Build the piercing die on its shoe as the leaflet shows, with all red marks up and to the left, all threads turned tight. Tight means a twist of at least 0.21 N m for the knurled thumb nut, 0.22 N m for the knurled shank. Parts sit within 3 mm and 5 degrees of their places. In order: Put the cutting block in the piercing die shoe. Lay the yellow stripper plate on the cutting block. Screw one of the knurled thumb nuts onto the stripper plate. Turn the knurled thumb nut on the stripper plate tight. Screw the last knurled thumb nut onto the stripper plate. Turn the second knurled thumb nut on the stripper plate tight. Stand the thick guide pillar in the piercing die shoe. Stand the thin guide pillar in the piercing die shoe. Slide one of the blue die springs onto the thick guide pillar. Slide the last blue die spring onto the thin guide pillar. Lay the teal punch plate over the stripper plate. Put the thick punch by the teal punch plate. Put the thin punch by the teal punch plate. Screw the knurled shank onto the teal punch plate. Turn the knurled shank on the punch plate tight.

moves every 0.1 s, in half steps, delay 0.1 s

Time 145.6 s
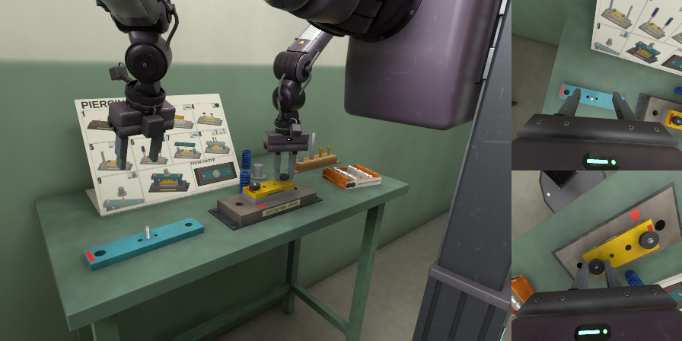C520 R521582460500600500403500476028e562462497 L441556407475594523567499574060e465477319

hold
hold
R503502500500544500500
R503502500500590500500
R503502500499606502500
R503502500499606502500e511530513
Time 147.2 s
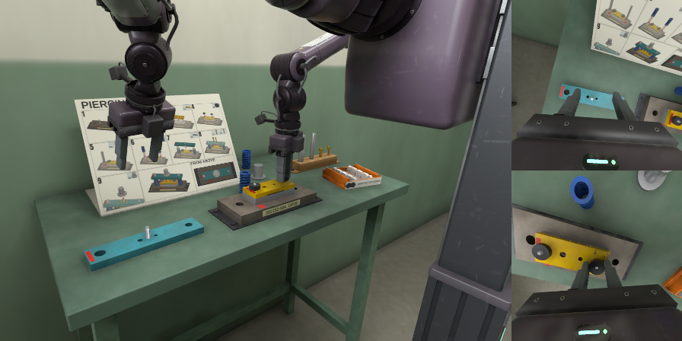C520 R521582460500600500560500580028e570481505 L441556407475594523567499574060e465476319

R503502500500606500500
R503502500500608500500e498504499
R503502500500608500500e494494498
R503502500500606500500e495500497
R503502500500606500500e495500497
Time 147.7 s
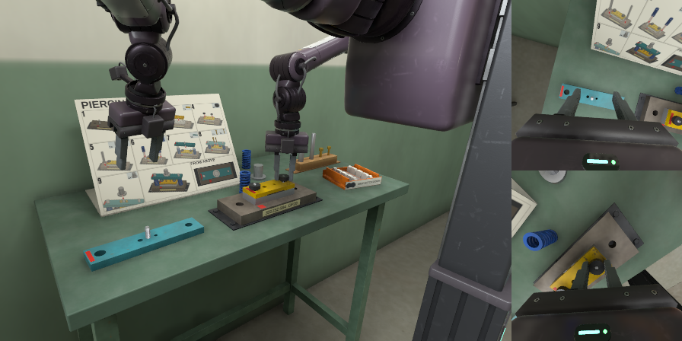C520 R521582460500600500600500491028e571485506 L441556407475594523567499574060e465477319

R503502500500608500500
R503502500500606500500e497504498
R503502500500606500500e497502498
R503502500500606500500e495498497
R503502500500606500500e497502498
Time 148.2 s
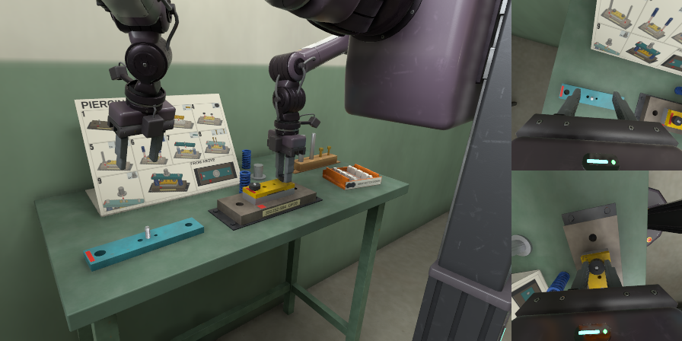C520 R521582460500600500534500406028e571485505 L441556407475594523567499574060e465476319

R503502500500606500500
R503502500500598500510
R503502500500560500500e501514498
hold
hold
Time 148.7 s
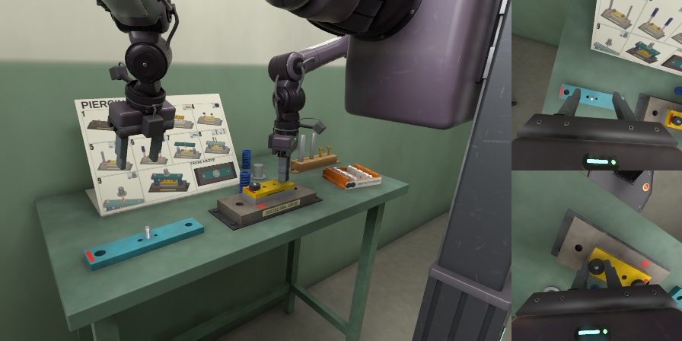C520 R521582460501600500468500405028e572488506 L441556407475594523567500574060e465476319

R503502500500500500500
R503500500
hold
hold
R503498500502456501500
R503498500500410500500e491478499
